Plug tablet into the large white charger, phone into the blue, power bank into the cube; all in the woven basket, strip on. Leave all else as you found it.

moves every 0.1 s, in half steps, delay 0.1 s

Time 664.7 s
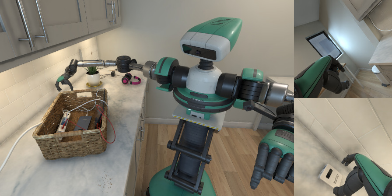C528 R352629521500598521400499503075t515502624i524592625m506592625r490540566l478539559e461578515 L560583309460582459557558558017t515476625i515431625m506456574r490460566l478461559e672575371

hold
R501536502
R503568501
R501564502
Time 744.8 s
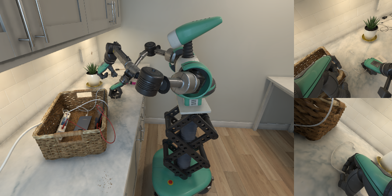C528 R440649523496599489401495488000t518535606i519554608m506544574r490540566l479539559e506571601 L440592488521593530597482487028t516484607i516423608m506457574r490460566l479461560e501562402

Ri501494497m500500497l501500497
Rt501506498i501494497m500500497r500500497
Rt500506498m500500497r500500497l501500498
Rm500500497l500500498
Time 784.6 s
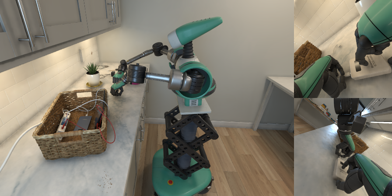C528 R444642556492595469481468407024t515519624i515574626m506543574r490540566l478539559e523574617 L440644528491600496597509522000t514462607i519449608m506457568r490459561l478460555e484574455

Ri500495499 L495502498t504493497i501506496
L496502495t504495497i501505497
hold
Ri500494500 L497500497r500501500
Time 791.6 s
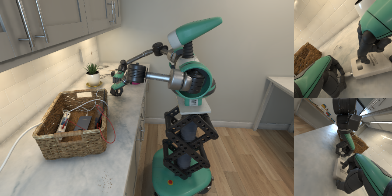C528 R444642556492595469481468407025t515519624i515575625m506543574r490540566l478539559e523574617 L439644526487599498598514514000t514462607i519449608m507455563r490457556l478458551e484572451

L491502485503532516500m500501503r500501502l501501502
L490502489505530515500t504494497i501506496
L493502494504522514500t504493497
L496502500502514510500t504492496i502507495m500499500e501494488
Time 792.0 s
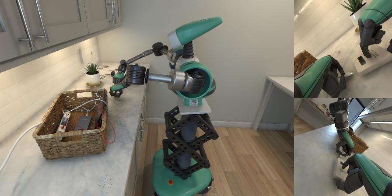C528 R444642556492595469481468407024t515519624i515574625m506543574r490540566l478539559e523574617 L437644524477597503597523496000t514462607i519449608m507456566r490458558l479459553e484571444

L496502502503506505500m500499499r499500499l500499499
Lt504491496i502508495m500499498r499499498
hold
Lm500500498l500500499
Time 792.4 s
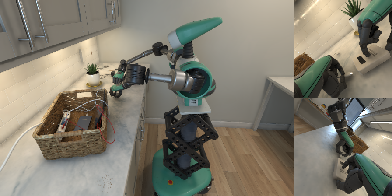C528 R444642556492595469481468407024t515519624i515574625m506543574r490540566l478539559e523574617 L437644524473596505596527492000t514462607i519450608m507455563r490457557l478458551e484570442

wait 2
L498502505
L498500510
L499500512
L499500512
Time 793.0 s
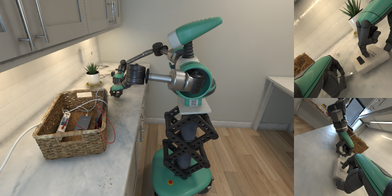C528 R444642556492595469481468407024t515519624i515574625m506543574r490540566l478539559e523574617 L437644525473596505596527492000t514462607i519450608m507455563r490457556l478458551e484570443

L498502510
L497502508
L499502507
L499500507
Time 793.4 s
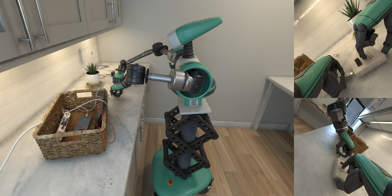C528 R444642556492595469481468407024t515519624i515574625m506543574r490540566l478539559e523574617 L437644527473596505596527492000t514462607i519450608m507455563r490457556l478458551e484571445

hold
L497502503
hold
hold
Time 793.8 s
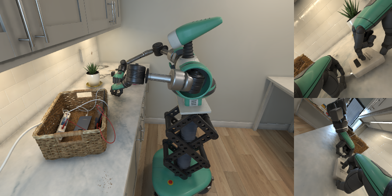C528 R444642556492595469481468407024t515519624i515574625m506543574r490540566l478539559e523574617 L437644528473596505596527492000t514462607i519450608m507455563r490457556l478458551e484571445

hold
Ri500493499
L497500499
L498500501
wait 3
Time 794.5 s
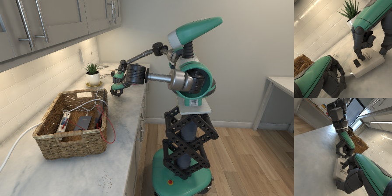C528 R444642556492595469481468407024t515519624i515574625m506543574r490540566l478539559e523574617 L437643528473596505596527492000t514462607i519450608m507455563r490457556l478458551e484571445

L497502503
Ri501494500
Lt504492496i502507495
L499502503t504495497i501505496m500500501r500500501l501500501
Lm500500503r500501502l501501502
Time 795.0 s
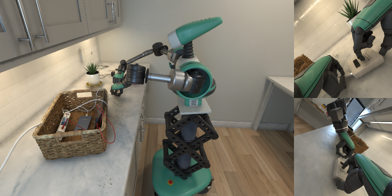C528 R444642556492595469481468407024t515519624i515574625m506543574r490540566l478539559e523574617 L437643528473596505596527492000t514462607i519450608m507455563r490457556l478458551e484571446

hold
hold
L496500502t504493497i501506496
Lt504492497i501507496
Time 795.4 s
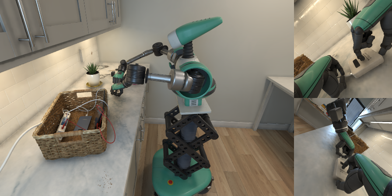C528 R444642556492595469481468407024t515519624i515574625m506543574r490540566l478539559e523574617 L437643528473596505596527492000t514462606i519449608m507455565r490458558l479459553e484571446

Lt504492496i502507495m500500499r500499499l500499499
L496502502t504491496i502508495r500499498
Lm500500498
L496502502t504493497i501506496l500500499
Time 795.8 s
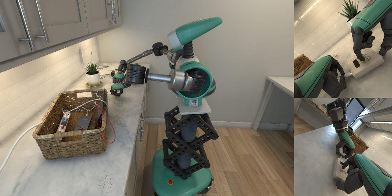C528 R444642556492595469481468407024t515519624i515574625m506543574r490540566l478539559e523574617 L437643528473596505596527492000t514462606i519449608m507455565r490457557l478459552e484571446

Lt504495498i501505497m499500500r500500501l501500500
L497502503m500501502r500501502l501501501
Lt504494498m500501503l501501502
hold
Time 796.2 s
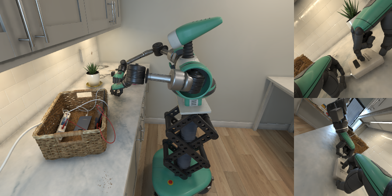C528 R444642556492595469481468407024t515519624i515574625m506543574r490540566l478539559e523574617 L437643529473596505596527492000t514462607i519449608m506456564r490458558l479459552e484571446

Lt504493497i501506496
Lt504492496i501507495
hold
Lt504491495i501508494
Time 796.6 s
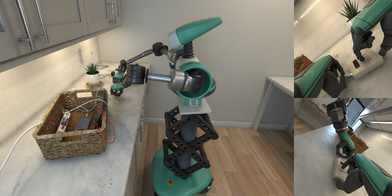C528 R444642556492595469481468407024t515519624i515574625m506543574r490540566l478539559e523574617 L437643529473596505596527492000t514462607i520449608m507456566r490458559l479460553e484571446

L498500501
Lt503490495
Lt504490494i500509494
L496502500t504492495i500508495m500499498r500499498l500499499
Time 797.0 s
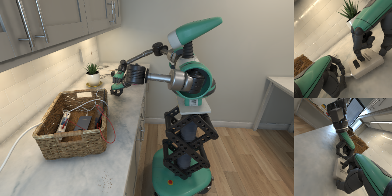C528 R444642556492595469481468407024t515519624i515574625m506543574r490540566l478539559e523574617 L437643529473596505596527492000t515461607i521450608m507456567r490458559l479460553e484571446

Ri501494499 Lt504493497i500506496
Lt504495498i501505497m500500499r500500499
Lm500500501r500501501l500500501
hold
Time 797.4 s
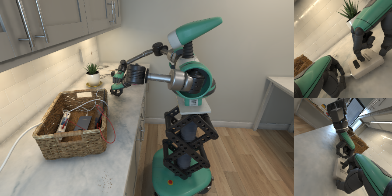C528 R444642556492595469481468407025t515519624i515575625m506543574r490540566l478539559e523574617 L437643529473596505596527492000t514462607i519450608m507456565r490458558l478459552e484571446

hold
L498502501500496500500m500500502r500500501l501501501
Ri501493500 L500502500501492502500
L501502502501490502500
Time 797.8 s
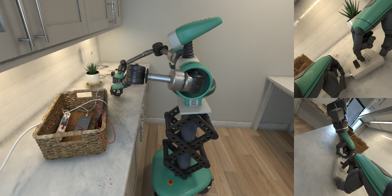C528 R444642556492595469481468407025t515519624i515575625m506543574r490540566l478539559e523574617 L437644528472596505596528495000t514462607i519450608m507456567r490459559l479460554e484572447

L501500502500488500500
L501500502500488500500e501496517
L502500504500486500500r500500501
L502502504500486500500
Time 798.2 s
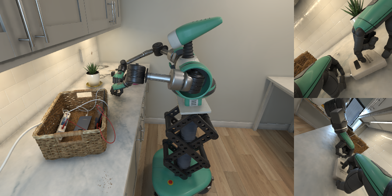C528 R444642556492595469481468407024t515519624i515574625m506543574r490540566l478539559e523574617 L438643528471596503596528504000t514462607i519450608m507456567r490459560l479460554e484572450

L503502503500486500500
Ll500500501
Ri500494500 Lm500501501
Lm500501502r500500501
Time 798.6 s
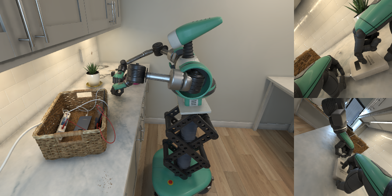C528 R444642556492595469481468407024t515519624i515574625m506543574r490540566l478539559e523574617 L438643528471596501595529510000t514462607i519449608m507456567r490459560l479460555e484572452

hold
Ll501500501
L499502503500496500500
L502502504501492502500r500501501
